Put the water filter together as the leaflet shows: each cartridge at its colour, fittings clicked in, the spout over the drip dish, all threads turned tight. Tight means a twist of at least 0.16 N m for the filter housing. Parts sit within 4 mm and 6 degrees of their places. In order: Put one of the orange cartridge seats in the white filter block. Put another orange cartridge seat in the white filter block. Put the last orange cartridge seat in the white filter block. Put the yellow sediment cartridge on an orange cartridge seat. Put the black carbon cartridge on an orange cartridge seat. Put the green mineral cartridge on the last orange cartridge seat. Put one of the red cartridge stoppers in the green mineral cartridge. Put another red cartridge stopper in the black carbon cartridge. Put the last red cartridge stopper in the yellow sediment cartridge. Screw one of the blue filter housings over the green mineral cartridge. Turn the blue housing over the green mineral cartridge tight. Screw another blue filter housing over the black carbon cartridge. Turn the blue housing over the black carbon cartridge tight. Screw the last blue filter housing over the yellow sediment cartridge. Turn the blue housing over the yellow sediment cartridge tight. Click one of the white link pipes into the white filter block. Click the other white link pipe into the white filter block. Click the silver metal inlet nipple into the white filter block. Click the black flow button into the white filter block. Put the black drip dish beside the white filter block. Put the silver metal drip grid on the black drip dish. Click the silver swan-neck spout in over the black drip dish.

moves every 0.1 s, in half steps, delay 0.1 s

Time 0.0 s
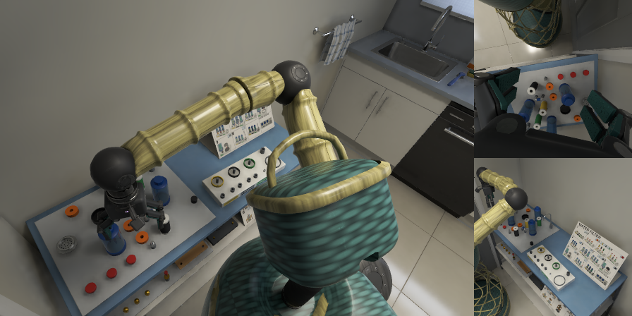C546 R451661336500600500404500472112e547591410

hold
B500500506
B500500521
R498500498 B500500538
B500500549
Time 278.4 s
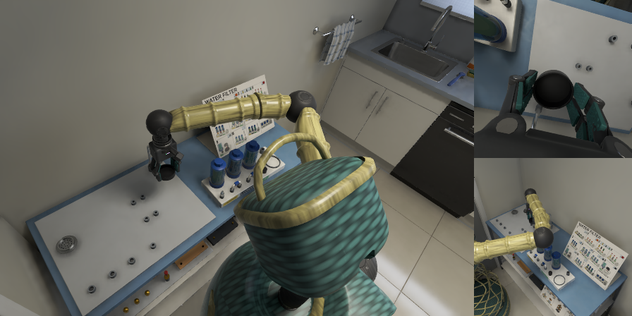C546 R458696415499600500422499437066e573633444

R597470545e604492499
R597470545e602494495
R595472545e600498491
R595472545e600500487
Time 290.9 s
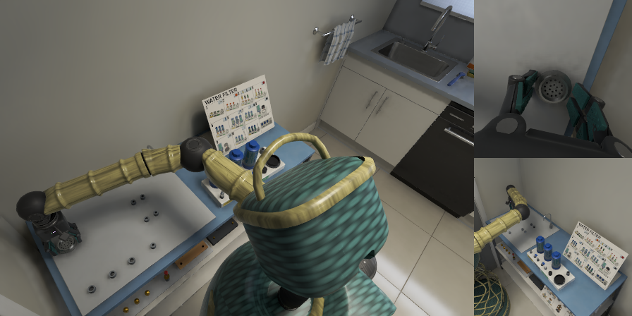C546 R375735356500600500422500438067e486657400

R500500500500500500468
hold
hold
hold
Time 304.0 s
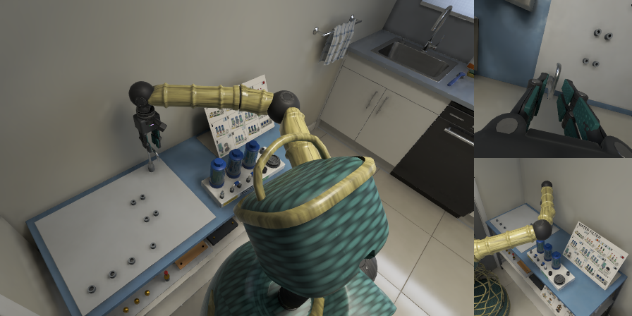C546 R437693442500600500426500432028e558633441

R500520500
R498514498
R498508498
hold
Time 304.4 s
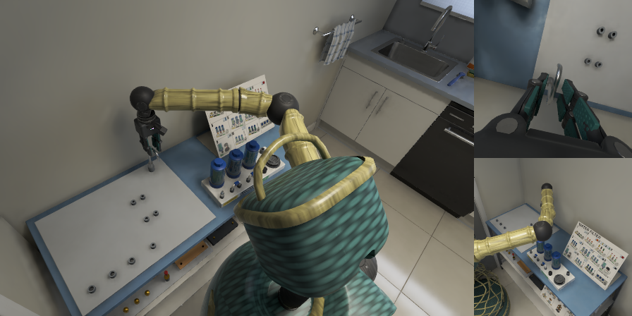C546 R437697442500600500426500432028e557635441

R500500500500500500472
hold
hold
hold
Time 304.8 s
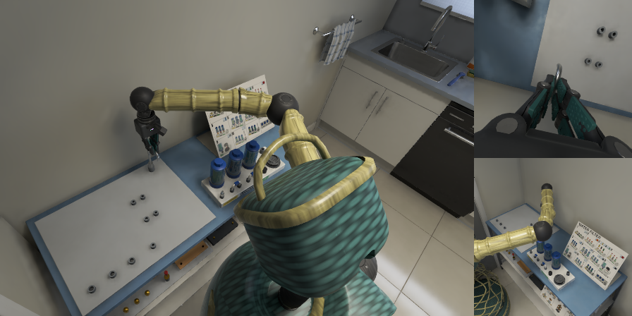C546 R437697442500600500426500432008e557636441

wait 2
R500484500
R502466500
R504444500
R508430500e508474496
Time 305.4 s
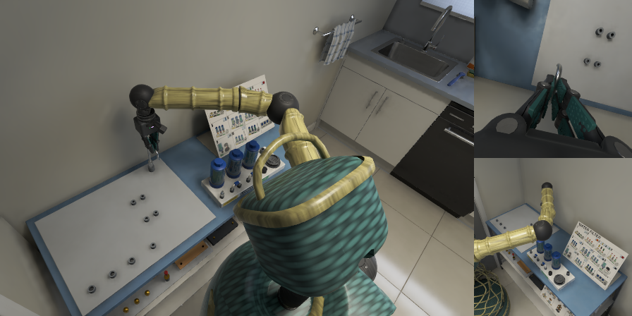C546 R437694442500600499426500432008e558634441

R520414505
R536408509500502500500
R558412516
R576424518
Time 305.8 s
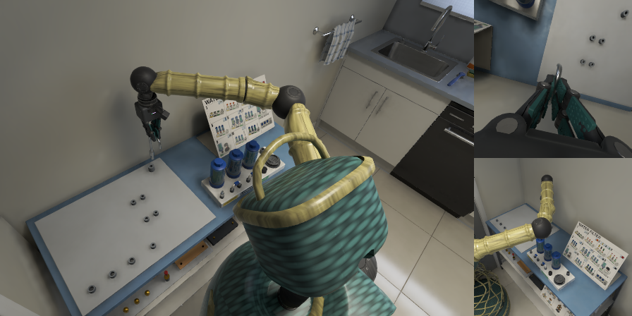C546 R441676443500600500426500433008e562626440

R587440522500502498500
R595456525
R599468527
R603476529
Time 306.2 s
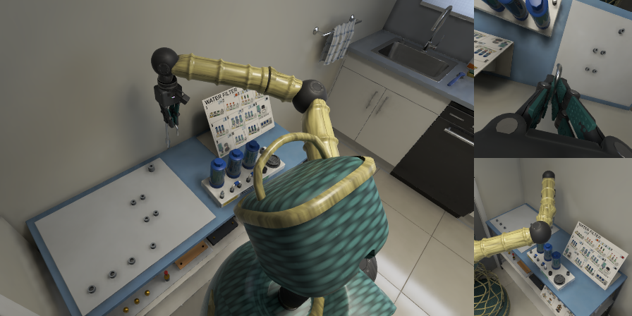C546 R460662448500600500425500434008e580620441

R605482529498502498500e596510499
R605488527
R605492527
R605488527
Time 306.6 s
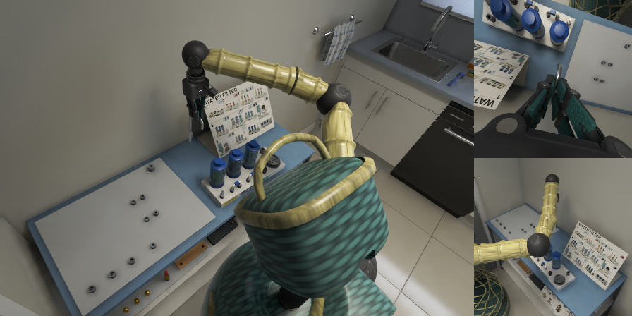C546 R483658454500600500425500434008e601621440

R603488527500502498500
R605488529
R605490529e585518480
R605490527498502498500
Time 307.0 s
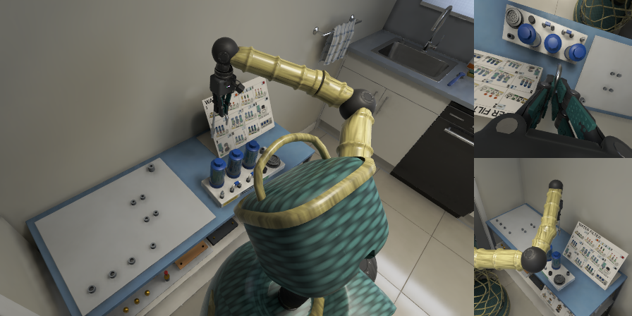C546 R506655461501600500424500435008e621622436

R603490527
R603490527e581492462
R605494527e583494458
R603500525
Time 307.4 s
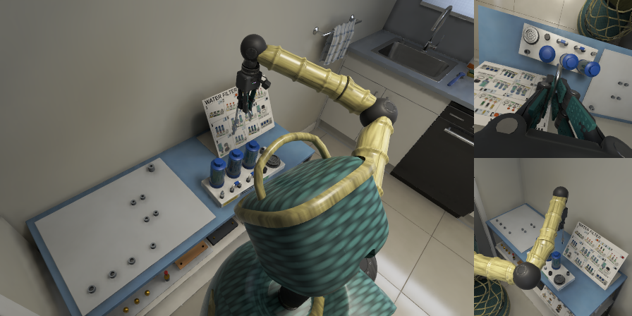C546 R529653467501600499423500436008e640624430

R601516527500502498500
R597530527
R587548522
R574564518500502500500
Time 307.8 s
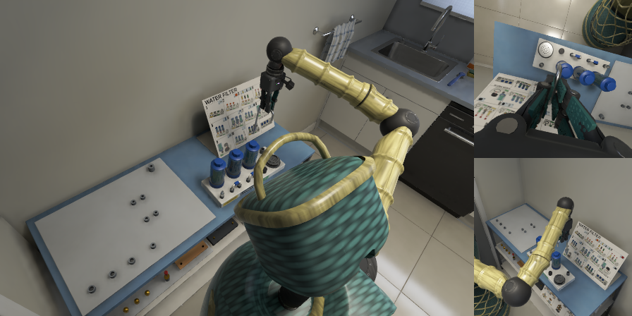C546 R552656473502600499423500436008e656629422

R552572513
R530572509
R514558504500500498500
R504544500e508522498
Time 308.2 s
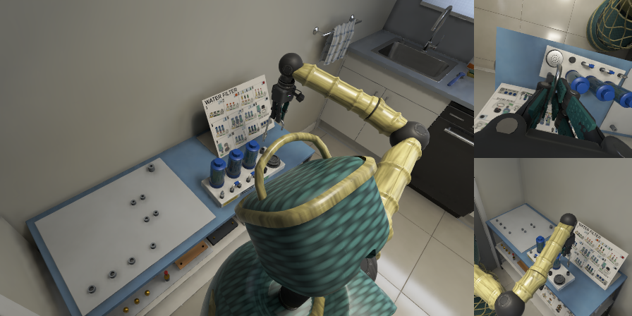C546 R565672477502600498422500437008e666637417

R500530498
R500518498
R500508498
R498502498
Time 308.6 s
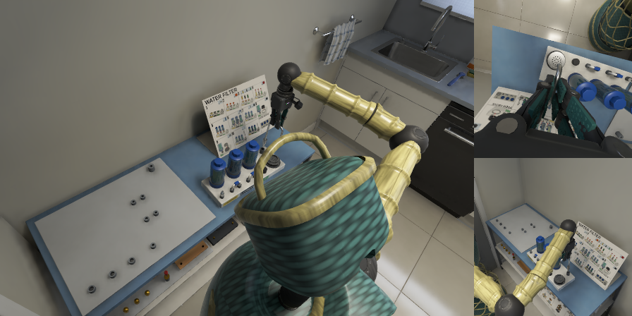C546 R566680477502600498422501437008e667640417

R498500500
hold
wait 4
R498496500
hold
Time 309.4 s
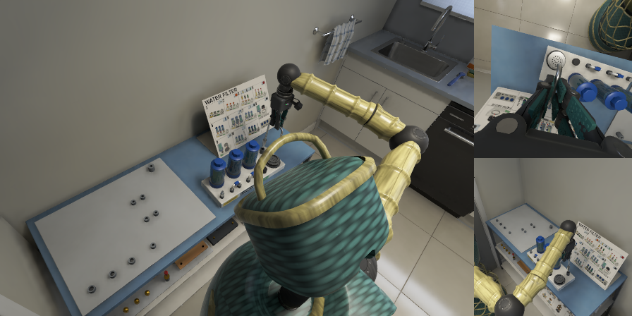C546 R566680477502600498422501437008e667640417

hold
hold
R498506500
R496514500498500500500
R496520500
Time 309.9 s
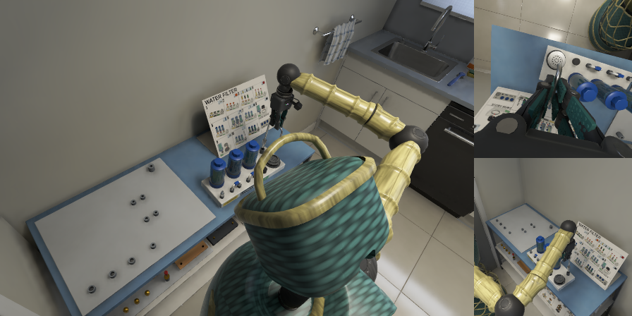C546 R566680477502600498422501437008e667640417

R498522500
R500516498
R500510498
hold
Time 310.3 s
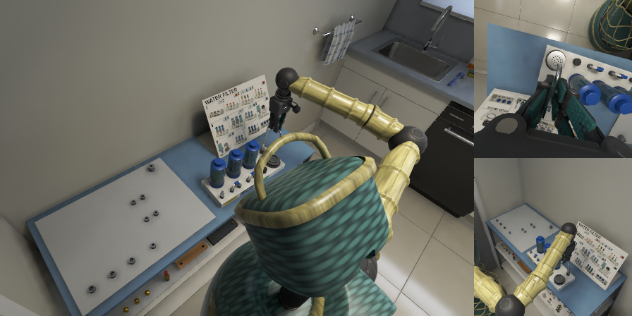C546 R565685477502600497422500437008e667641417

hold
hold
R498506498
R498514498
R498518500
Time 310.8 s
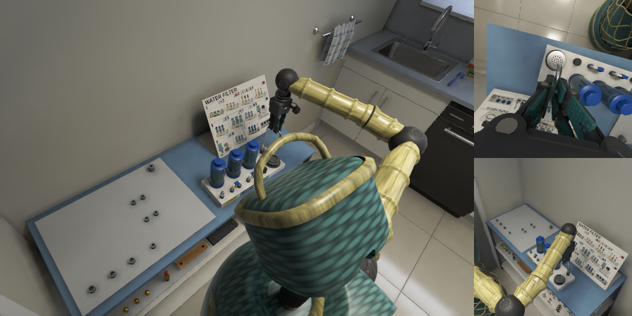C546 R565686477502600497422500437008e667641417

R498518500
R498516498
R500514498
R500518500
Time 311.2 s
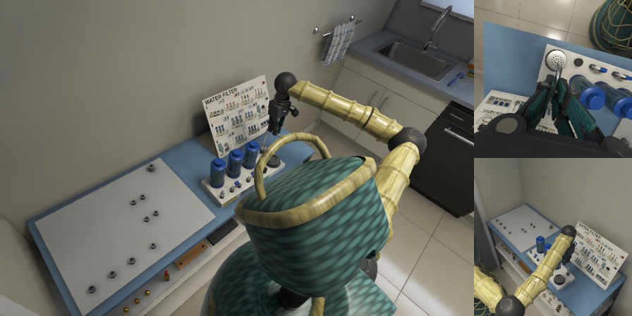C546 R565690477502600498422500437008e667642417

R500522502
R496522500
hold
R498516502
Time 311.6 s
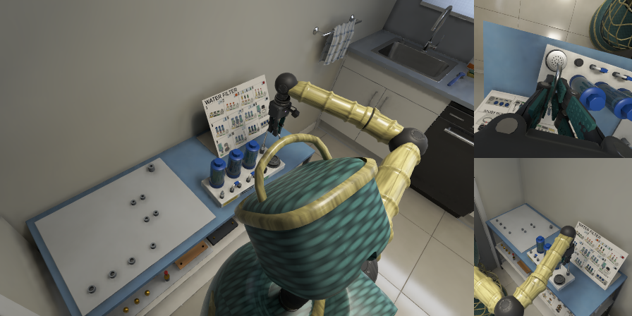C546 R566690477502600498422500437008e668642417

R498510502
R496508500
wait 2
R496502500
R496496500
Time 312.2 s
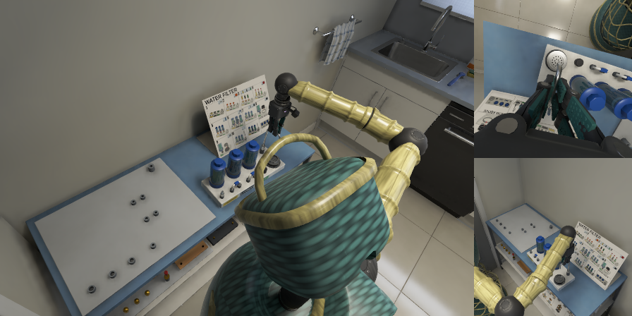C546 R566690477502600498422500437008e668642417

hold
hold
hold
R498498498500500500500
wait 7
R500498498500500500520
hold
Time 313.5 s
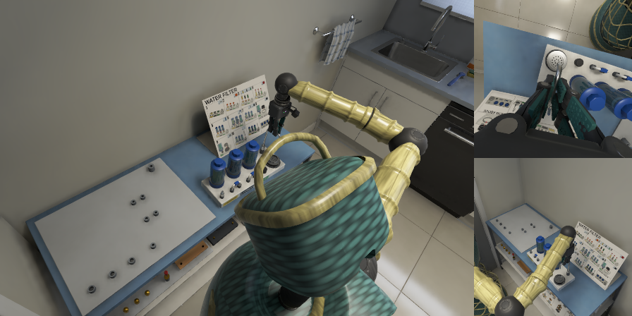C546 R566690477502600498422500437008e668642416

hold
R498500500
R498496500
R498482500500500498500
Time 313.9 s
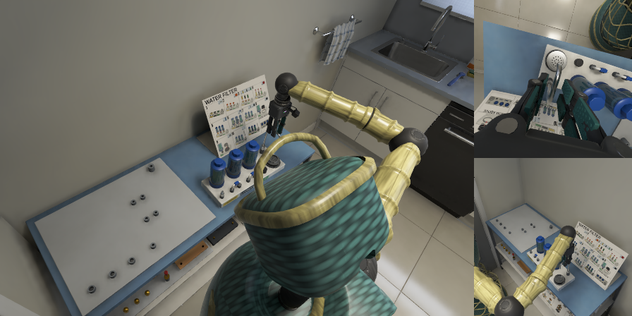C546 R566690477502600498422500437028e668642416

R496464500
R496448500
R498434494
R502420482
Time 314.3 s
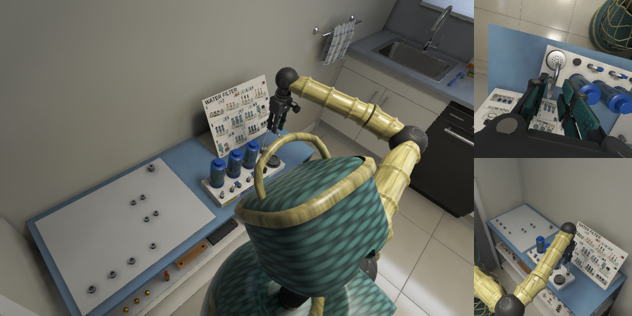C546 R565683477503600498422501437028e667640417

R503412466498500500540
R505418446500500500540
R508434428500500498540
R510452418498500498540
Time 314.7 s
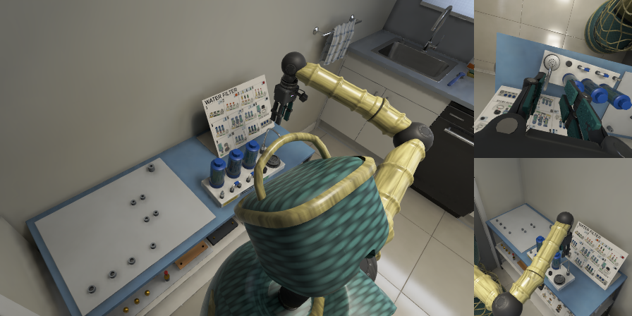C546 R566665470502600498422501437049e668635415

R510464418498500500540e525504479
R508476428498500500530e520506483
R507484444e516504486
R503488462
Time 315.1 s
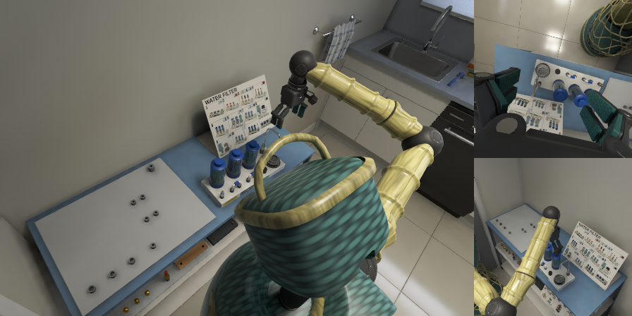C546 R568656453502600498422501437112e674635410

R501492476
hold
hold
hold
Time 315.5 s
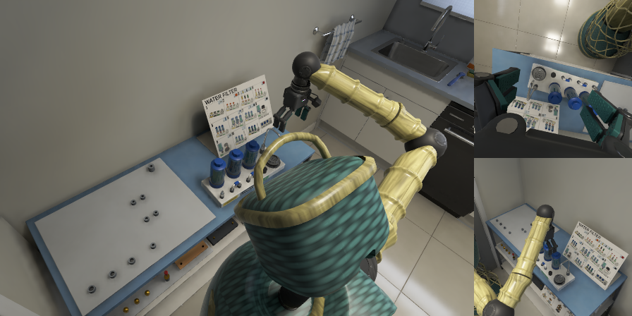C546 R569654448503600498422501437112e675635409

hold
hold
hold
hold
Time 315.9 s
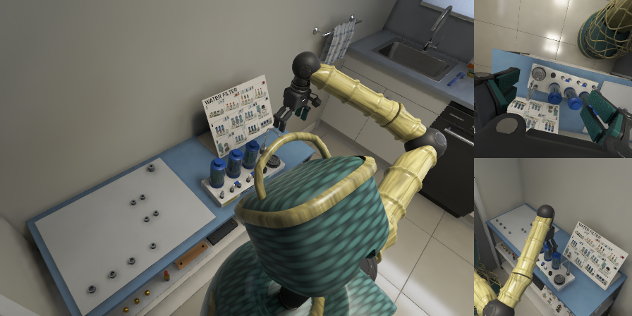C546 R569654448503600497422500437112e675635409

hold
hold
hold
hold
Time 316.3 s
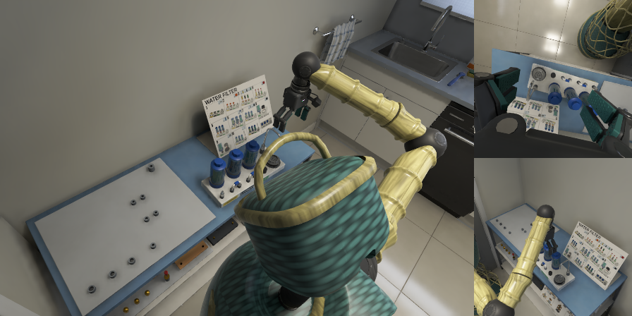C546 R569654448503600497422500437112e675635409

done
